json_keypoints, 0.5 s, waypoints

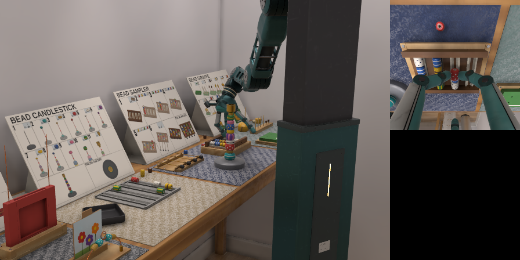R 504 -121 69, -6 -4 -100, -1 -100 4, 83, tips 0 -18 152, 14 8 153, -100 58 134. Base. Camera -1174 1095 560, 83 -52 -23, -53 -85 1
{"arm": {"points": [511.7, -116.8, 188.5, 505.0, -69.7, 67.0, 503.5, -172.4, 70.7], "thumb": [0.0, -18.0, 152.5], "index": [13.7, 7.9, 152.7], "middle": [-99.7, 57.5, 133.7]}, "base": [0.0, 0.0, 0.000]}

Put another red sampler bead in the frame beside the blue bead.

{"arm": {"points": [510.5, -118.7, 170.5, 503.6, -79.1, 49.1, 502.4, -167.0, 52.4], "thumb": [0.0, -16.0, 151.7], "index": [9.9, 5.4, 150.7], "middle": [-99.8, 57.8, 133.5]}, "base": [0.2, 0.0, 0.000]}
